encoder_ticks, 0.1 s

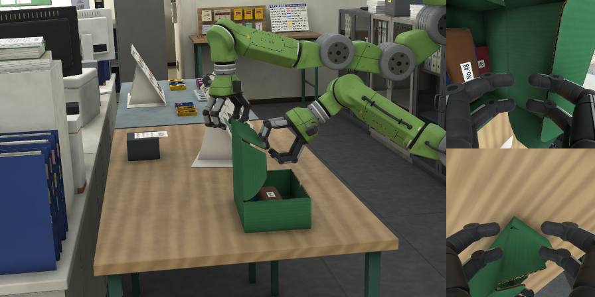R joints -2 55 36 17 128 137 -89, 687 -172 197, -1 0 -100, -77 -64 0, 47, tips 18 -31 130, 18 32 130, -18 31 131, -18 -32 130. L joints -32 -16 58 78 127 85 5, 604 -1 167, 82 1 -58, 58 1 82, 15, tips 19 16 130, 18 -14 129, -18 -14 129, -18 15 130. Torso joints 669. Base. Camera 814 1576 605, -6 -96 -26, -100 7 -4
2020,2670,2454,2237,3509,3606,1036,47,18,-31,130,18,32,130,-18,31,131,-18,-32,130,1681,1860,2712,2935,3499,3018,2106,15,19,16,130,18,-14,129,-18,-14,129,-18,15,130,669,0,0,2048

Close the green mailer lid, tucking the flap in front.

2020,2672,2452,2237,3510,3605,1037,47,18,-32,130,18,32,130,-18,32,131,-18,-31,130,1682,1862,2711,2933,3500,3018,2106,20,19,19,131,18,-17,130,-18,-17,130,-18,19,132,669,0,0,2048
